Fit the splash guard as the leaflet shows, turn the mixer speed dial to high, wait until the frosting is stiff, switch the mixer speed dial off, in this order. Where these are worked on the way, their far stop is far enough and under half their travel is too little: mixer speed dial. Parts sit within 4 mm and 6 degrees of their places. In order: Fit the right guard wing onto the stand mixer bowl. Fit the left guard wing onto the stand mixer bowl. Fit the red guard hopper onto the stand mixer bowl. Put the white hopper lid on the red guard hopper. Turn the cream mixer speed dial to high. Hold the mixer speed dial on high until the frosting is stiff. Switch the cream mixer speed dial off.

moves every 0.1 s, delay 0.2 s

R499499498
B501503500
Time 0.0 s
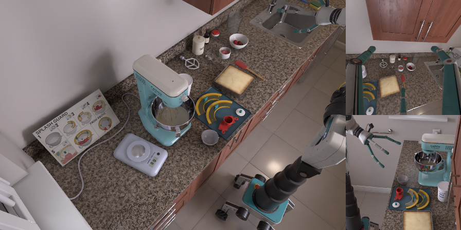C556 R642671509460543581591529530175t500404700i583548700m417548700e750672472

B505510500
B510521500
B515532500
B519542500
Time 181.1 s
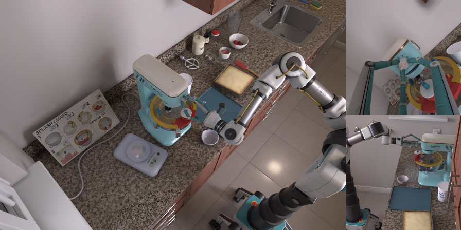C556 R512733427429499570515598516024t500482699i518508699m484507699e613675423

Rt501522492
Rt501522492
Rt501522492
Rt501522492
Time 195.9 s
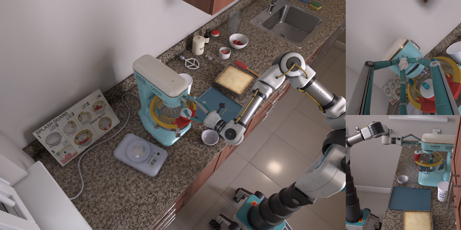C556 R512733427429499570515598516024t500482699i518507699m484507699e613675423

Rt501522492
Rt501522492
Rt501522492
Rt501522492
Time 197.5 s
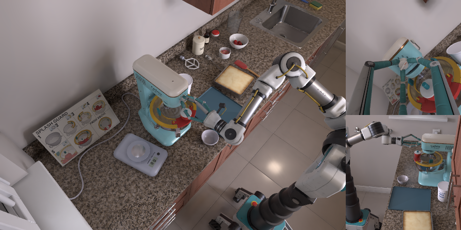C556 R512733427429499570515598516024t500482699i518507699m484507699e613675423

Rt501522492
Rt501522492
Rt501522492
Rt501522492
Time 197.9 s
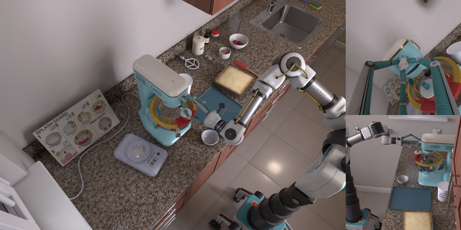C556 R512733427429499570515598516024t500482699i518507699m484507699e613675423

Rt501522492
Rt501522492
Rt501522492
Rt501522492
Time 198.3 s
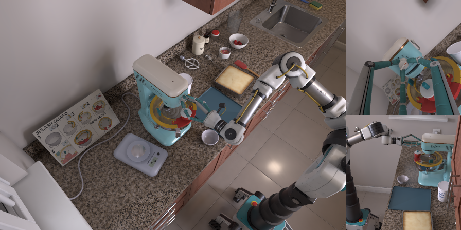C556 R512733427429499570515598516024t500482699i518507699m484507699e613675423

Rt501522492
Rt501522492
Rt501522492
Rt501522492
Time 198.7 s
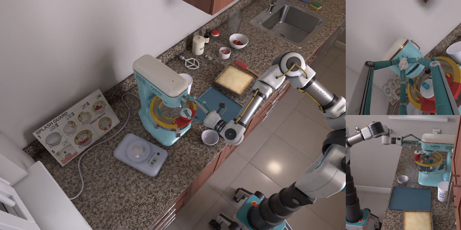C556 R512733427429499570515598516024t500482699i518507699m484507699e613675423

Rt501522492
Rt501522492
Rt501522492
Rt501522492
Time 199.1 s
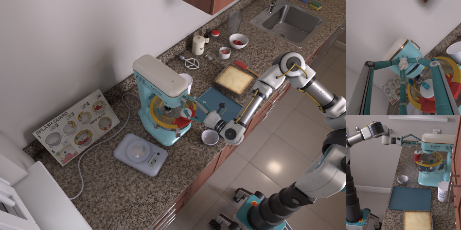C556 R512733427429499570515598516024t500482699i518507699m484507699e613675423

Rt501522492
Rt501522492
Rt501522492
Rt501522492
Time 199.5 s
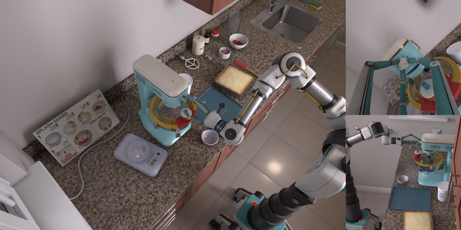C556 R512733427429499570515598516024t500482699i518507699m484507699e613675423

Rt501522492
Rt501522492
Rt501522492
Rt501522492
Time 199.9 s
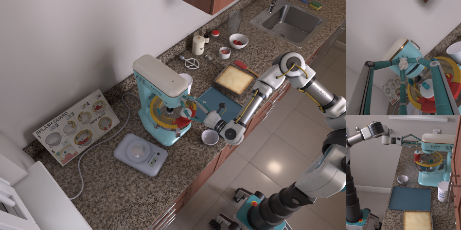C556 R512733427429499570515598516024t500482699i518507699m484507699e613675423

Rt501522492
Rt501522492
Rt501522492
Rt501522492
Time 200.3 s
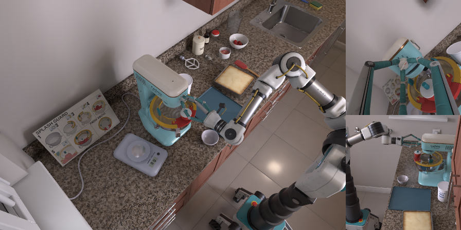C556 R512733427429499570515598516024t500482699i518507699m484507699e613675423

Rt501522492
Rt501522492
Rt501522492
Rt501522492
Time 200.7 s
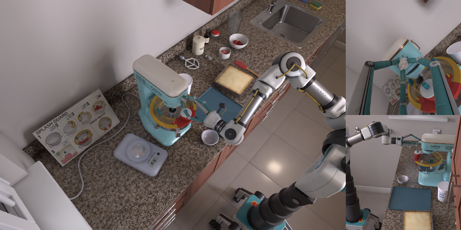C556 R512733427429499570515598516024t500482699i518507699m484507699e613675423

Rt501522492
Rt501522492
Rt501522492
Rt501522492
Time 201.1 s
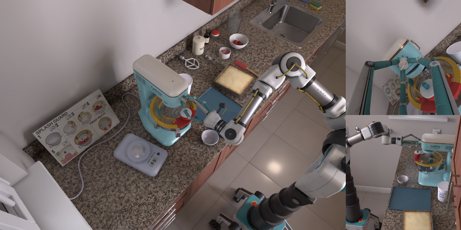C556 R512733427429499570515598516024t500482699i518507699m484507699e613675423

Rt501522492
Rt501522492
Rt501522492
Rt501522492
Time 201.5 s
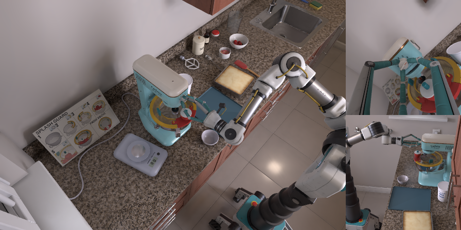C556 R512733427429499570515598516024t500482699i518507699m484507699e613675423

Rt501522492
Rt501522492
Rt501522492
Rt501522492
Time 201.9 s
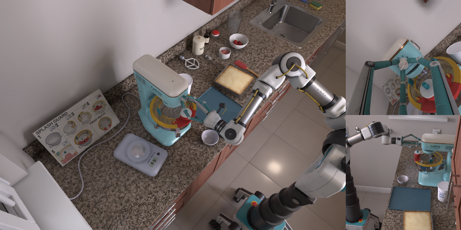C556 R512733427429499570515598516024t500482699i518507699m484507699e613675423

Rt501522492
Rt501522492
Rt501522492
Rt501522492
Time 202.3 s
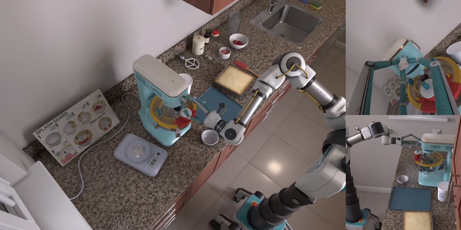C556 R512733427429499570515598516024t500482699i518507699m484507699e613675423

Rt501522492
Rt501522492
Rt501522492
Rt501522492
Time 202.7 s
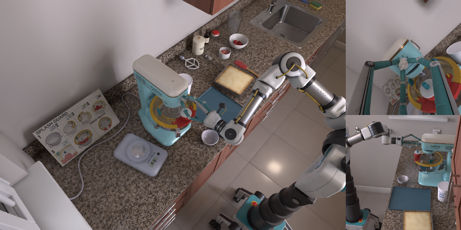C556 R512733427429499570515598516024t500482699i518507699m484507699e613675423

Rt501522492
Rt501522492
Rt501522492
Rt501522492
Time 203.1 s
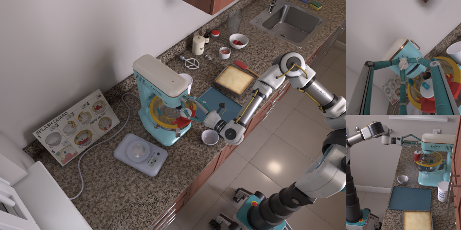C556 R512733427429499570515598516024t500482699i518507699m484507699e613675423

Rt501522492
Rt501522492
Rt501522492
Rt501522492
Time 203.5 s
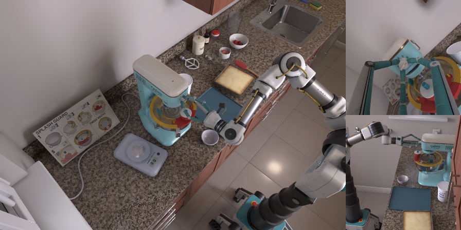C556 R512733427429499570515598516024t500482699i518507699m484507699e613675423

Rt501522492
Rt501522492
Rt501522492
Rt501522492
